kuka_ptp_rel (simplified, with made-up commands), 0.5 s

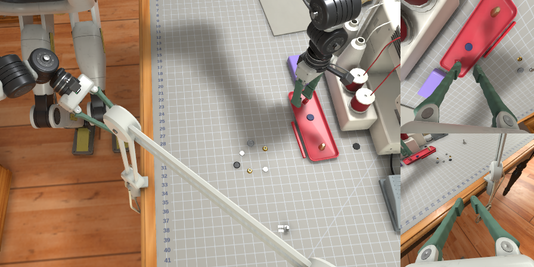R joints 103 -5 -104 115 -27 -68 -74, 389 243 67, 47 69 -55, 83 -56 0, 19. L joints 110 102 -83 85 -77 6 -71, 337 789 58, 9 -1 -100, 56 -82 6, 32. Torso joints 306. Camera 883 439 979, -44 4 -90, 8 100 0

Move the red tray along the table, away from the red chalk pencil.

R: PTP_REL {A1 -0.10, A2 0.06, A3 0.01, A4 -0.08, A5 0.22, A6 0.08, A7 -0.30}
L: PTP_REL {A1 -12.30, A2 -5.53, A3 11.86, A4 -11.87, A5 -5.23, A6 0.71, A7 -1.94}
